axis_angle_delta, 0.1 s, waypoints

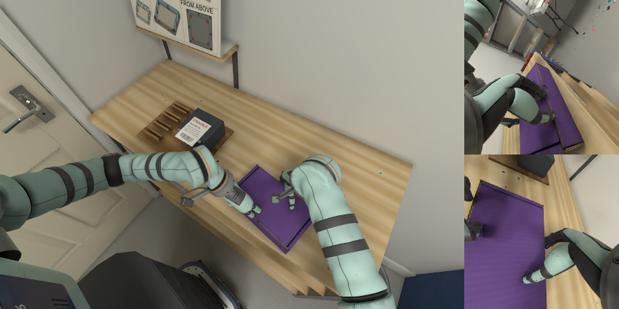R 534 -63 62, -18 -21 -96, 63 73 -27, 71, tips 13 1 106, 17 84 105, 3 84 105. L 422 0 73, 20 4 -98, -18 98 0, 30, tips 13 -18 104, 18 -60 106, 3 -60 105. Base. Camera 281 -133 646, 36 40 -84, 68 -73 -6

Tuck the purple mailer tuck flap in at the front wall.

right position: 0.0 -1.4 3.0; rotation: 0.09 -0.02 -1.00 5.5; gripper: 7.2; thumb: 0.0 -0.3 -0.1; index: 0.0 -0.1 0.0; middle: 0.0 0.0 0.0
left position: 0.0 0.0 -1.0; rotation: 0.02 0.00 1.00 1.0; gripper: 3.0; thumb: 0.0 0.0 0.0; index: -0.1 0.0 -0.1; middle: 0.0 0.0 0.0
base: 0.0 0.0 0.0
